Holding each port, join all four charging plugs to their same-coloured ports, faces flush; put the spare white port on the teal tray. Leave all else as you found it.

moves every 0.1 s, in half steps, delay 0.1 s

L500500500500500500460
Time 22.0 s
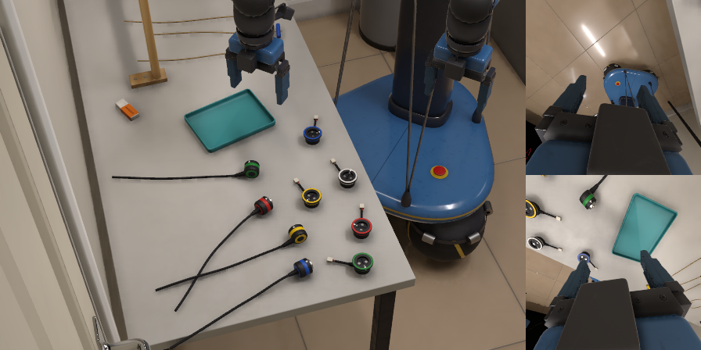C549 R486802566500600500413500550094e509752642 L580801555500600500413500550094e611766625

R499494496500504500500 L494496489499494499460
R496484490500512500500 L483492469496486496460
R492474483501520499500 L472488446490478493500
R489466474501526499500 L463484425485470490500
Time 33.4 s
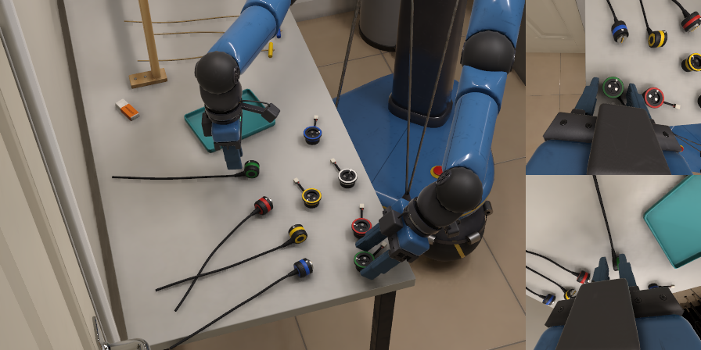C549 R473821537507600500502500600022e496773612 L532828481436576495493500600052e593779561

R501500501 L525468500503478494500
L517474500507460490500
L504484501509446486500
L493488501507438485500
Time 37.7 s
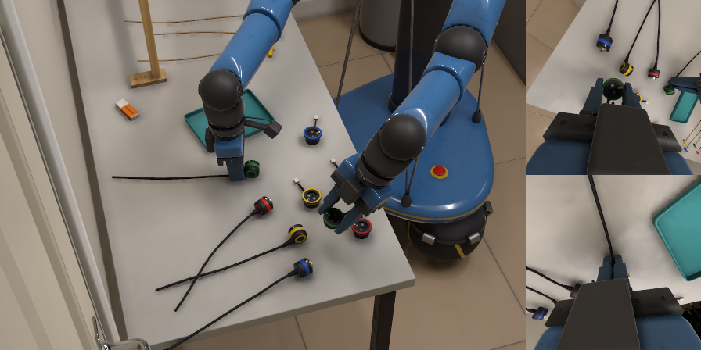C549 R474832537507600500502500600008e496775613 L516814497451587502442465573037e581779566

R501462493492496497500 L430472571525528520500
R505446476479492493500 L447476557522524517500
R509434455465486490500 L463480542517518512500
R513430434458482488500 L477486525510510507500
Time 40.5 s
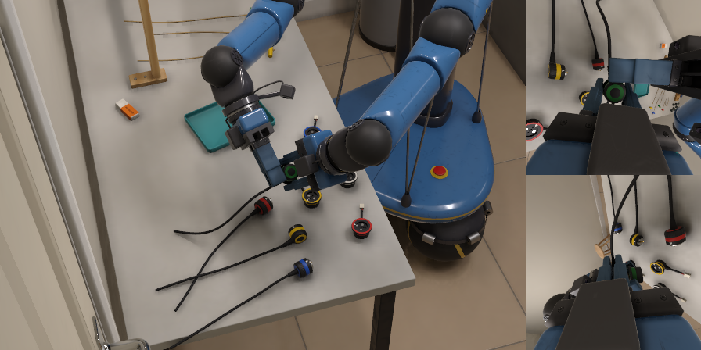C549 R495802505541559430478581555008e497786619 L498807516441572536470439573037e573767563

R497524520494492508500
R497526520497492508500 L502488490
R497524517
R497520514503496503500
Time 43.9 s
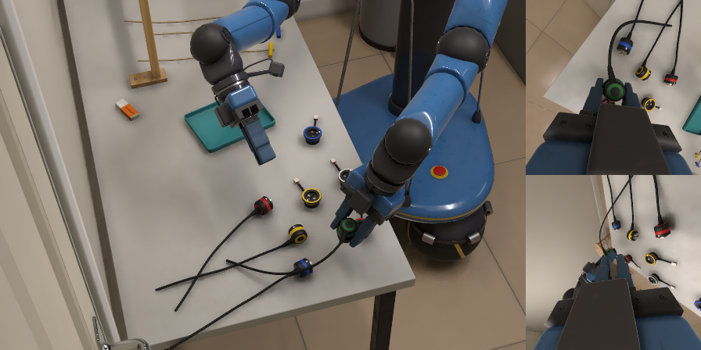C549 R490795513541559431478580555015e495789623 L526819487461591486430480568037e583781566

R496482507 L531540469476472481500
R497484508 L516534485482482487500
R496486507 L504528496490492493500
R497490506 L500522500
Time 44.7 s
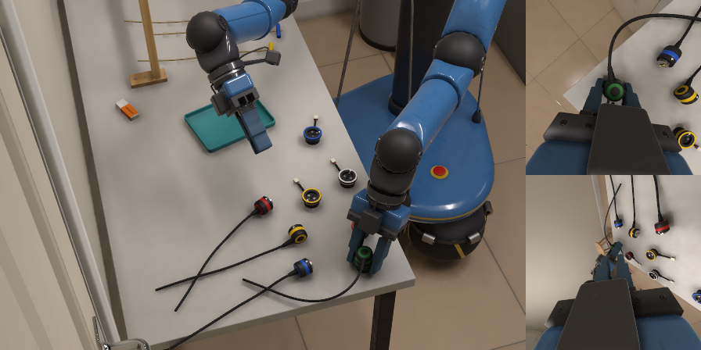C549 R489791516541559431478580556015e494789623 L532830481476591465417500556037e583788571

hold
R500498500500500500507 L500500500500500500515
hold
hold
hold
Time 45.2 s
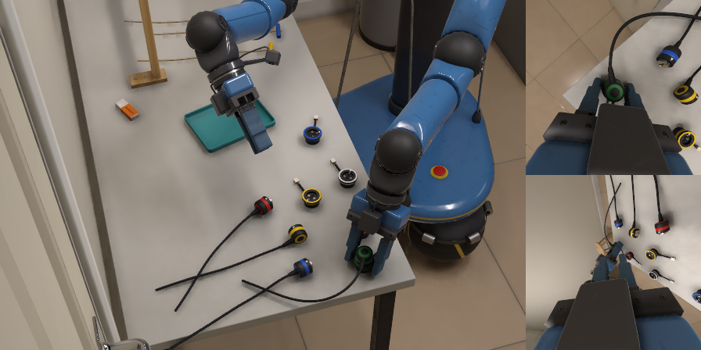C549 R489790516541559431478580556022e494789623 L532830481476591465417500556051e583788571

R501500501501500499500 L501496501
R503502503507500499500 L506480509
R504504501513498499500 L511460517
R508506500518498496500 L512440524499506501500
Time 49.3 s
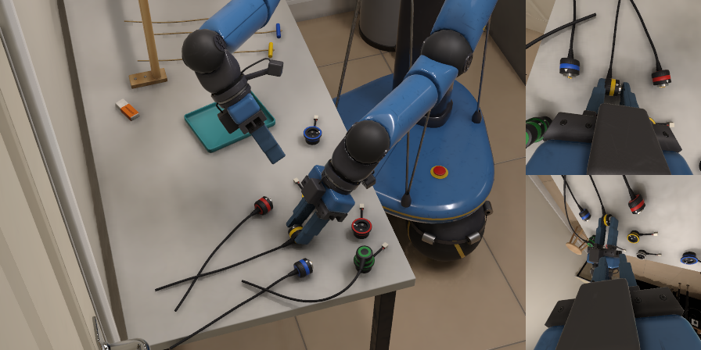C549 R495796516551579466481549585022e493765610 L502830498446581478462500592030e578792578

R506506497 L503452506486506500500
R507508496 L505442517470512498500
R507510496 L511442537459516498500
R510512496 L516446554455516499500
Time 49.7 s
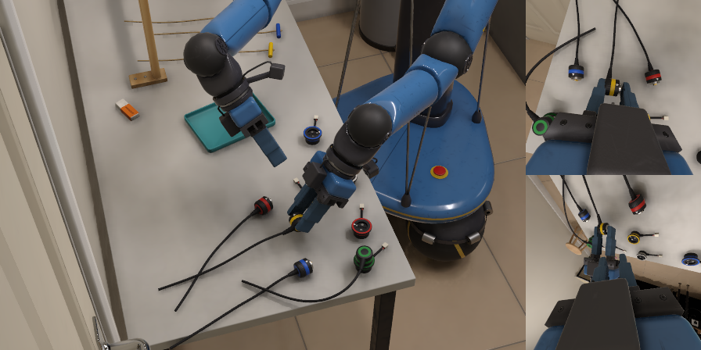C549 R496798516551579466481549585022e493765609 L503821500445578471467511594030e579796581

R510512496 L518454561458516500500
R507510496 L516462554462514498500
R504506496 L509472538473510498500
R503504497 L505482523483508500500
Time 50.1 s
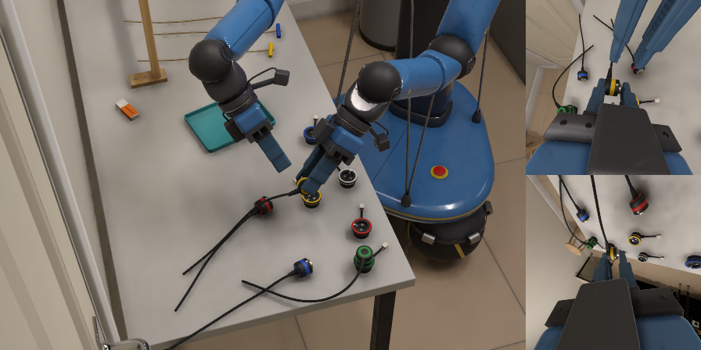C549 R497800515551579466481549585022e494765609 L507810512441566454478541588030e585808595

L503490511492504500500
L500498506497502500500
hold
hold
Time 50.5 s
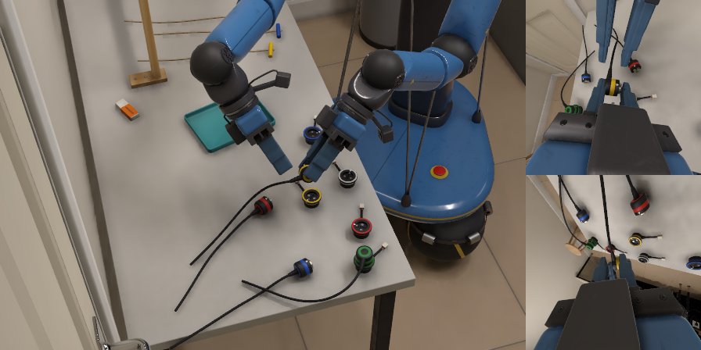C549 R498801514551579466481549585022e494765609 L508807515440563451481549585030e586811598

L500498500
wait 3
R507512496
R513524490
R517528486
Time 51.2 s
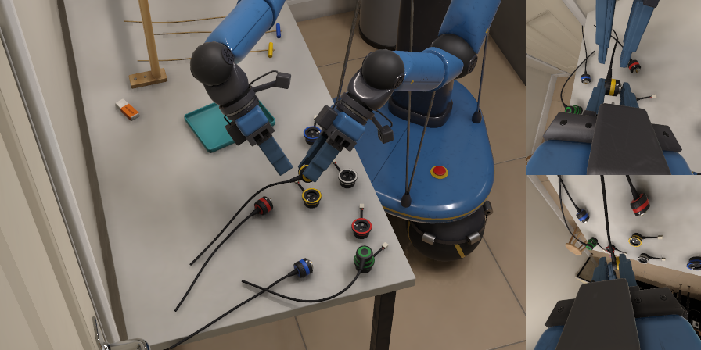C549 R498802514551579466481549585022e495765609 L507807516439563451481548585030e586811598

R519526487
R514520492
R509512494
hold
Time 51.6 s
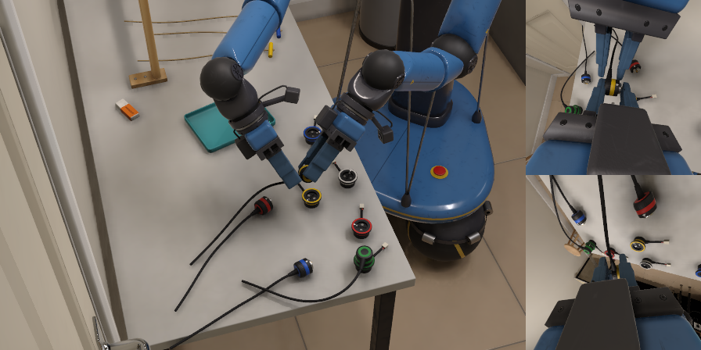C549 R502808511551579466481549585022e496762607 L507808515439563451481548585030e586811598

hold
R500500500
hold
hold
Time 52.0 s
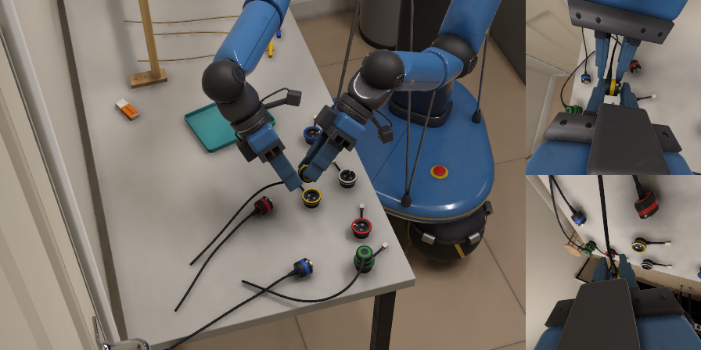C549 R502809511551579466481549585022e497762607 L507807515439563451481548585030e586811598

R501500501500500500478
hold
hold
hold
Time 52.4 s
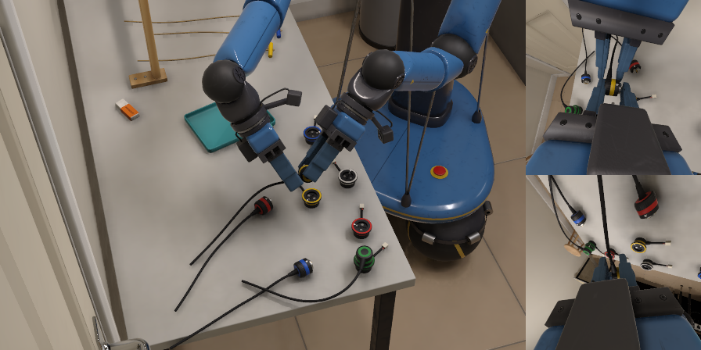C549 R502809511551579466481549585016e497762607 L507807515439563451481548585030e586811598

hold
L501498499
hold
hold
L501498499499498501522
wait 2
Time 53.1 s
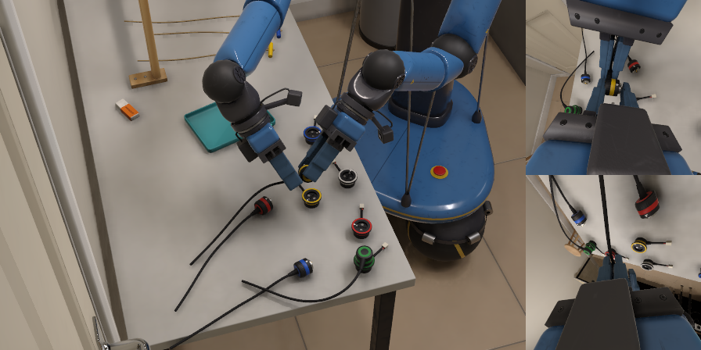C549 R503809511551579466481549585008e497762607 L507808516439563451481548586030e586811598

hold
R499498501
hold
R500498500 L506494506
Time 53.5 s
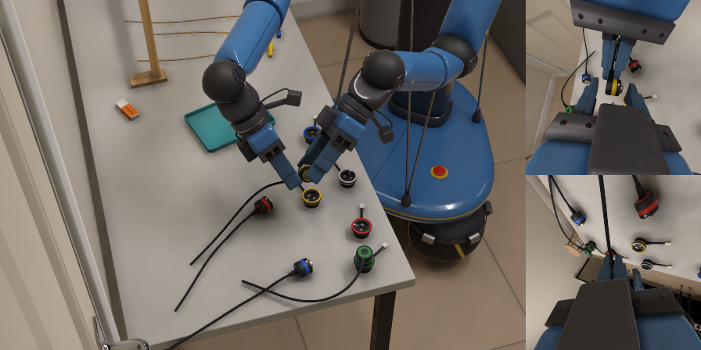C549 R502809511551579466481549585008e497762607 L508807515439562451481549585052e586811598

L515482516
R499492501 L524474521500498500500
R497484503 L524476519501492501500
R493472504 L521482513504478504500
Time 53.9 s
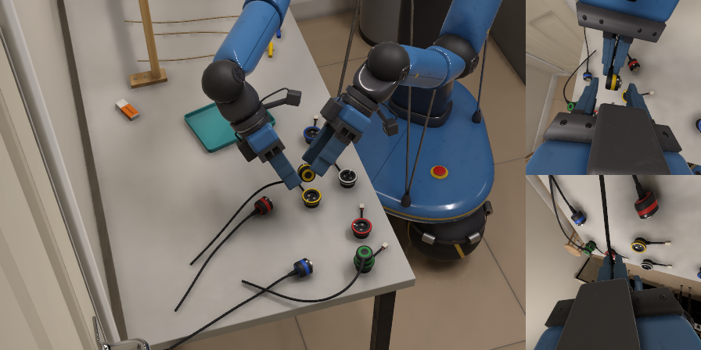C549 R502808511551579466481549585008e497762607 L511804518440562450480549585052e587812600

R489460506 L517486509508462509500
R487452507 L513490504510450513500
R487448510 L511498503511442514500
R486446508 L507504501511440514500
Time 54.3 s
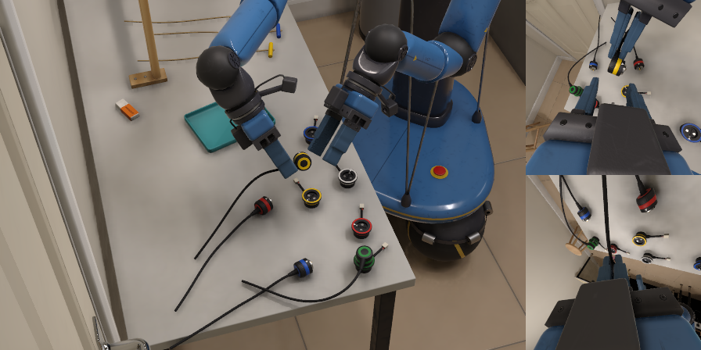C549 R500800512551579466481549585008e495762607 L515801520451562439455542579052e586813603

R486446508 L503508500511440514500
R487446507 L500514500511440514500
R487446507 L497516500510438516500
R486444508 L496520499513438516500
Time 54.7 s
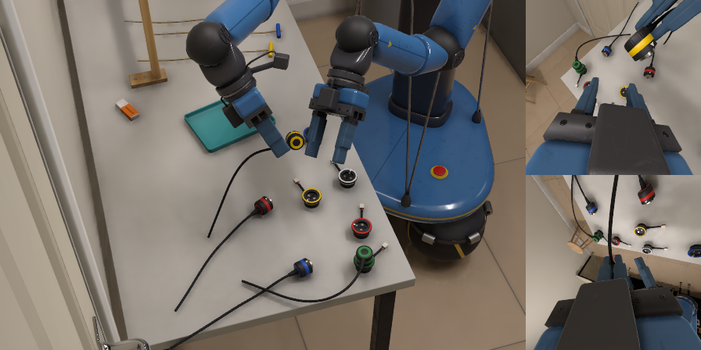C549 R497788514551579466481549585008e493759607 L516803520475564427420529552052e580811605

R484446510 L492524497513440516500
R486446508 L490528498511440514500
R487446510 L489528500511438514500
R487444510 L489528500511438517500
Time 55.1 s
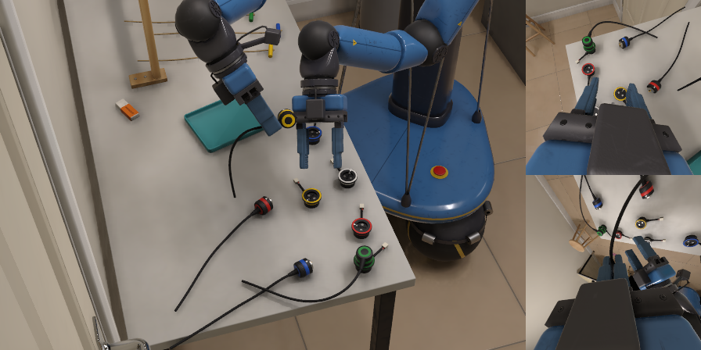C549 R494776516551579466481549585008e491754607 L514809519503569428402515511052e570805603

R487444507 L487528501511440517500
R487444507 L489528503513440516500
R486446508 L487526504513440516500
R487452510 L490522504511446514500
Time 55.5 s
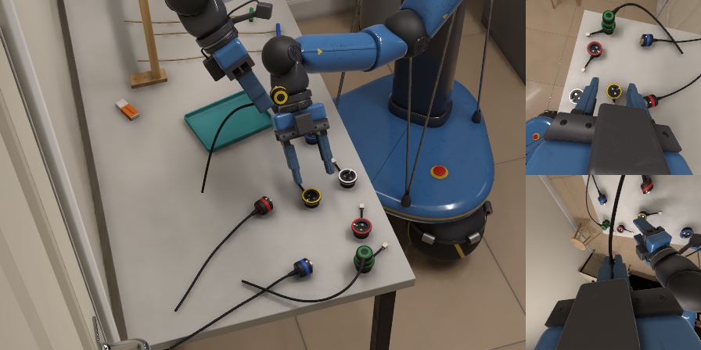C549 R491764517551579466481549585008e489747606 L511815520526577441406505465052e559793597

R490458507 L494518506510454513500
R493468504 L496512504507466510500
R497480503 L497506503503480506500
R500490503 L497502503501490504500
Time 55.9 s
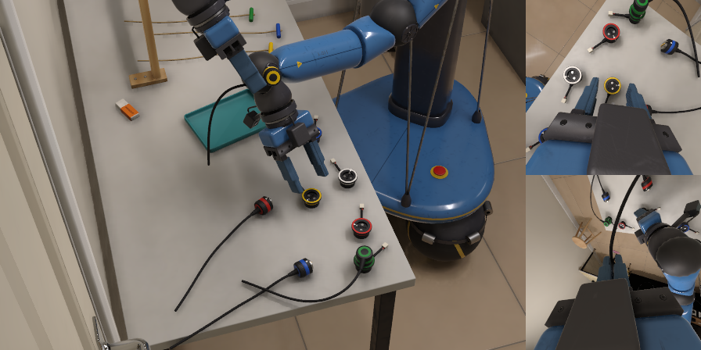C549 R488755519551579466481549585008e487740606 L510819520537583458425501434052e553780591

hold
hold
hold
hold
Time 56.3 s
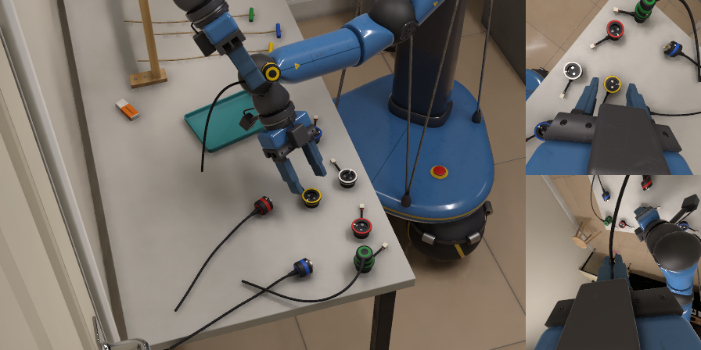C549 R488754519551579466481549585008e487740606 L509820521538584460428500431052e552779590

L501500501
hold
hold
hold
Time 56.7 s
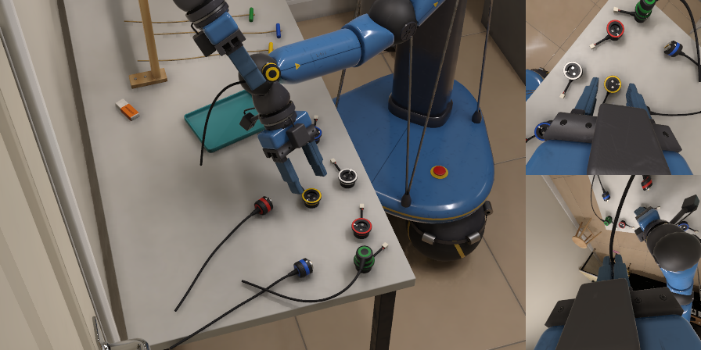C549 R488754519551579466481549585008e487740606 L509820521537584460427500431052e552779590

hold
R500498500
hold
hold
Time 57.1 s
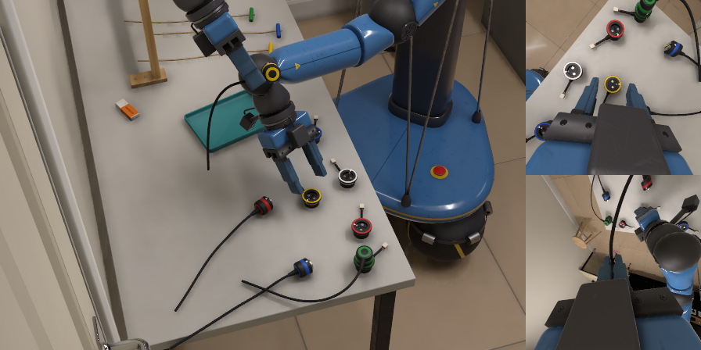C549 R488754519551579466481549585008e487740606 L509820521537584460427500431052e552779590

hold
hold
hold
hold
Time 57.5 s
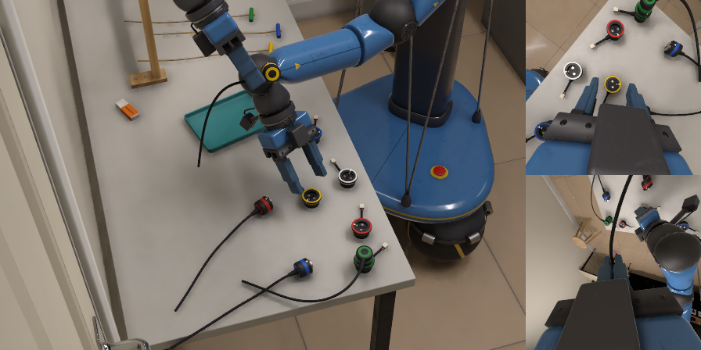C549 R488754519551579466481549585008e487739606 L509820521537584460427500431052e552779590

hold
hold
L501516499500498500500
L503532494
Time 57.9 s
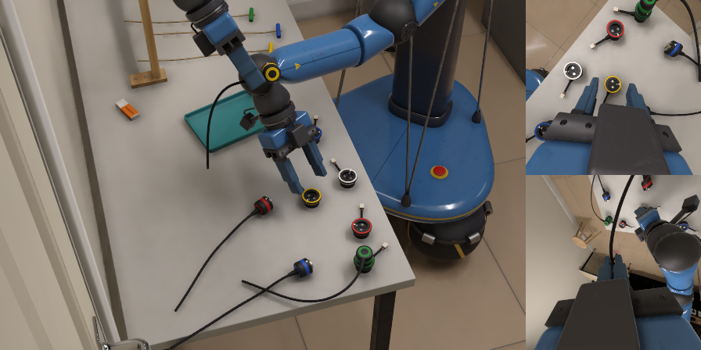C549 R488754519551579466481549585008e487739606 L509820521537584460427500431052e552779590

L506536492
L507534493
L507528496
L506518497
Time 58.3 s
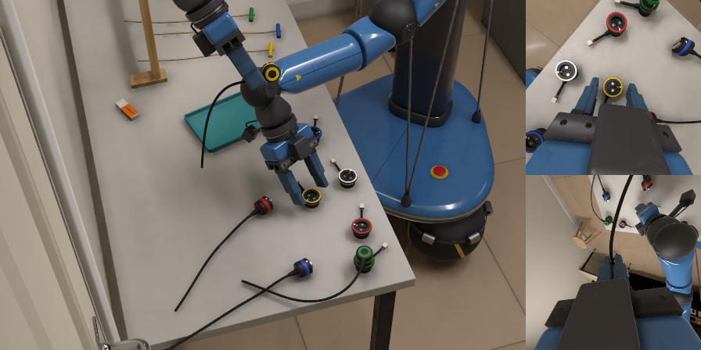C549 R488754519551579466481549585008e487739606 L510828519538584461428500430052e553779590

L503508497
hold
L500498500
hold
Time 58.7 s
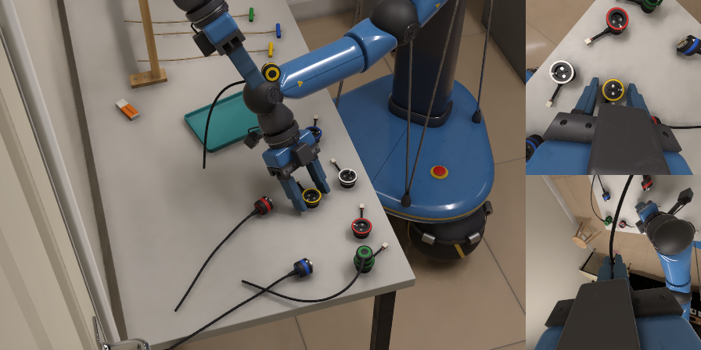C549 R488754519551579466481549585008e487739606 L511830519538584461428500431052e553779589

L501498501500498500460
L500498500500498500460
L500500500500500500460
hold
L501498501500500500460
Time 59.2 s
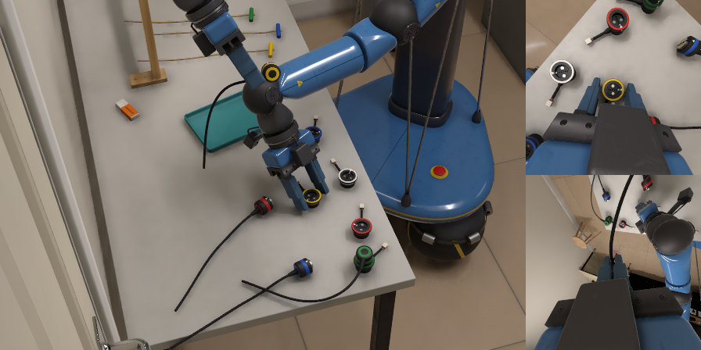C549 R488754519551579466481549585008e487739606 L511830519538584461429500430040e553779589

hold
R501500501 L500496500
R506508503497494497500 L500482500500504500500
R513520502492488494500 L500466500500512500500
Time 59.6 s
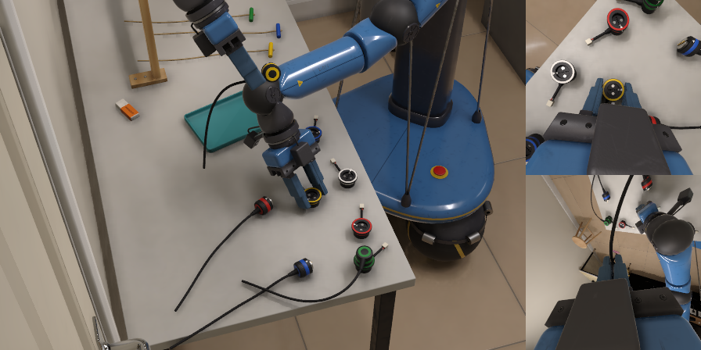C549 R488754519551579466480549585008e487740606 L511829519538584461428500430037e553779589

R518530502485482490500 L501466501500528500500
R524538505480476486500 L503470503500546500500
R528544503476474484500 L511476509499558501500
R530550502475474483500 L520480514499562501500
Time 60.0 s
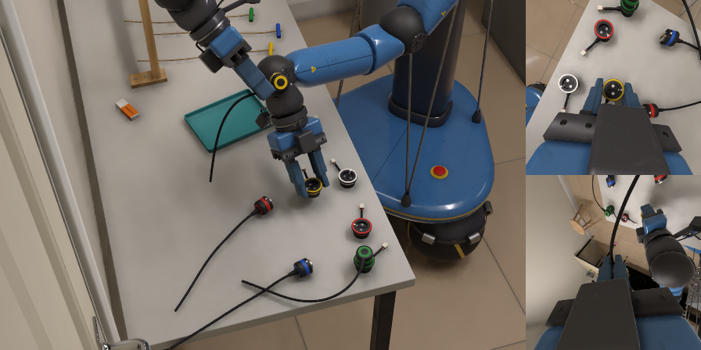C549 R493762519563570466473561574008e486748607 L511822519525584452412499452037e558788593

R531552503473476481500 L525486520499564501500
R531550503471480481500 L527490524499564501500
R531550503468482481500 L528494526499564501500
R530552505468486481500 L528496526500564500500
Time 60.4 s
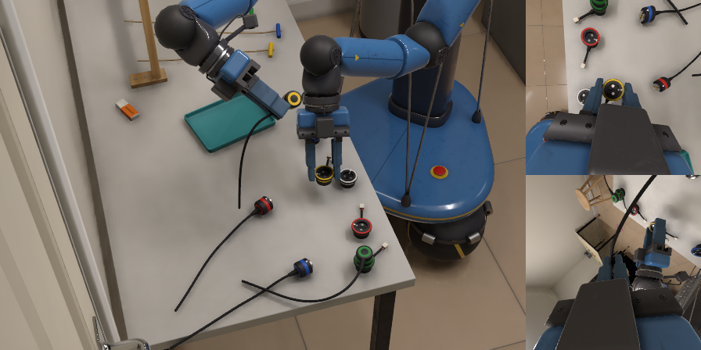C549 R499773520577552465471579554008e486760611 L517819524498584445400497500037e572805600

R531554503469490480500 L524498524500564500500
R530554502468492481500 L518496524500566503500
R530554502468494481500 L513494519500566503500
R530554502468498481500 L504492513499564501500
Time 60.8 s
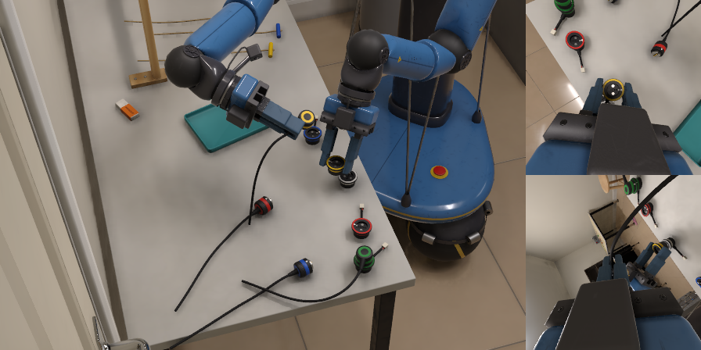C549 R506785520586531460480593530008e488773615 L522819529470583453413496549037e585813605

R527554502469502483500 L494488506499562501500
R524548502470506484500 L484484498500554500500
R520538500478506488500 L473476487500532500500
R514528500486506491500 L469474480
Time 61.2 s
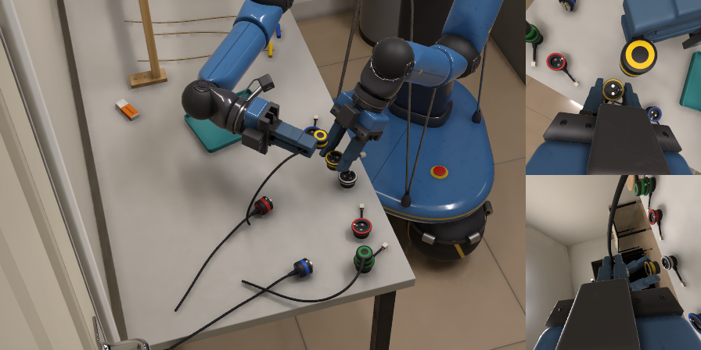C549 R512797520588510454493599507008e492784620 L520816530453583469441496581037e589813601

R507516501492504494500 L476480484500502500500
R504508501494502497500 L489488491
L496492496
hold
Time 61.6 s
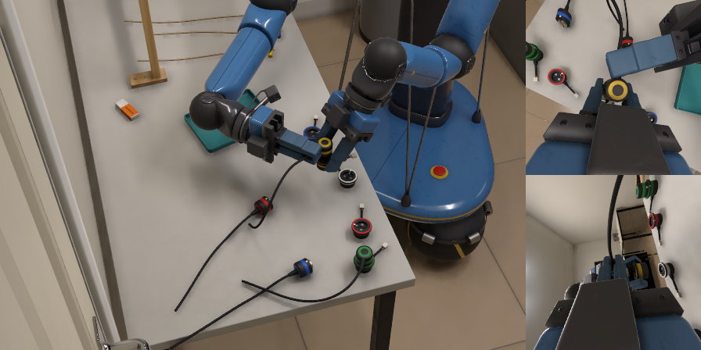C549 R513800520587504451496600501008e494787622 L515812527452583471443496582037e585809596

hold
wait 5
R500498503
hold
hold
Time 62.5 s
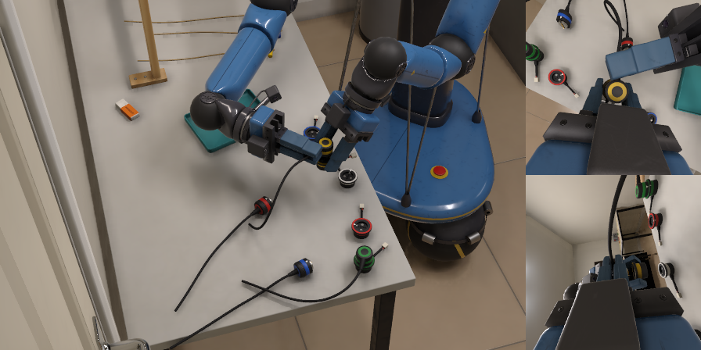C549 R514800520587504451496600501008e494788622 L515812527452583470443496582037e584809596

L500500500
hold
R500502500499504499500
R499506499497506497500
R499510501499504499500
